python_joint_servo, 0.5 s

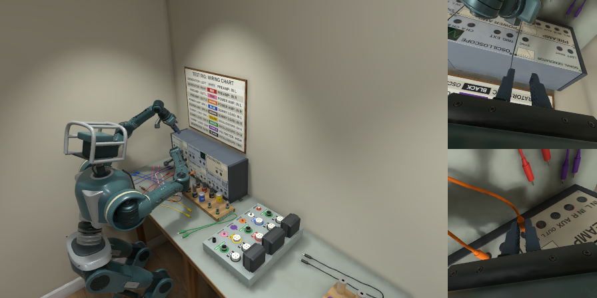R joints 87 -9 -83 60 69 -65 76, 563 190 866, 40 37 -84, 0 91 41, 11. L joints 115 35 -73 81 84 -103 46, 552 197 1134, 50 -1 -87, -1 100 -2, 28. Torso joints 253. Base. Camera -209 -1213 1779, 56 70 -44, 77 -63 -2
right.servo_j([1.524, -0.163, -1.450, 1.043, 1.201, -1.139, 1.332])
right.gripper.move(0.011)
left.servo_j([2.009, 0.608, -1.277, 1.408, 1.466, -1.792, 0.798])
left.gripper.move(0.028)
torso.move(0.253)
base.move(0.000, 0.000, 0.000)

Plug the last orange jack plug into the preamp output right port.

right.servo_j([1.522, -0.187, -1.442, 0.965, 1.206, -1.120, 1.274])
right.gripper.move(0.000)
